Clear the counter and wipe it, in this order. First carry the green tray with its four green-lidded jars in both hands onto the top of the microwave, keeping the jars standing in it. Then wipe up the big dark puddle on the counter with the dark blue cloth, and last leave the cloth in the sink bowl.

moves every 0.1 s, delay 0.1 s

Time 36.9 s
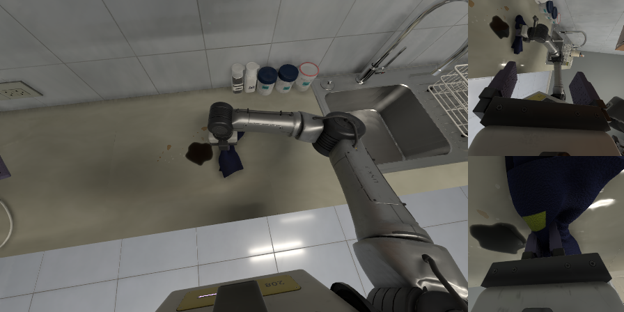C569 R492641316501600500600499502014e572595303 L429540269564550558556418509094e354558189

R497506499
R486505497
R473504495
R464504493
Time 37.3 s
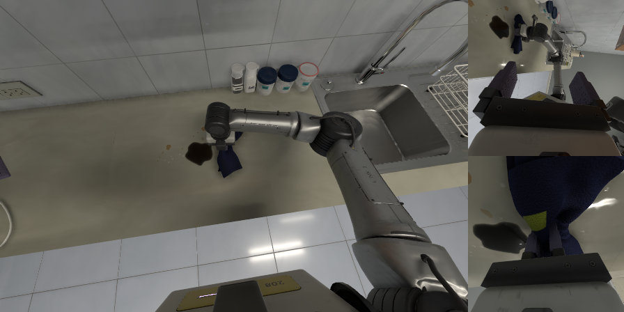C569 R487641316501600500600499502014e567595303 L429540269564550558556418509094e354558189

R461504492
R462504493
R462504493
R462504493
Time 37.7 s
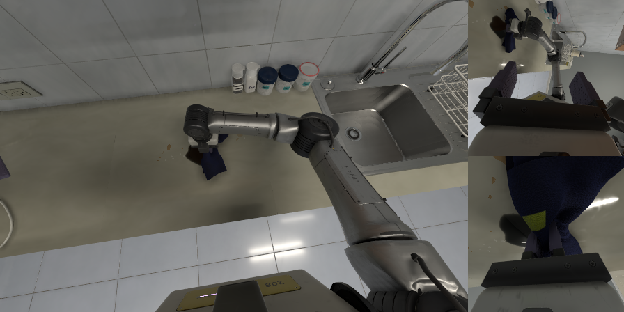C569 R470641313501600500600499502014e552596303 L429539269564550559556418509094e354559189

R461504493
R462503493
R462503494
R462504494
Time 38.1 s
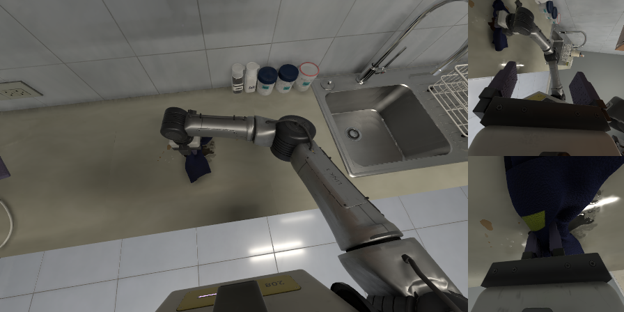C569 R457641311501600500600499502014e537595300 L429539269563550558556418509094e354559189

R463503492
R470503485
R482503480
R505504484
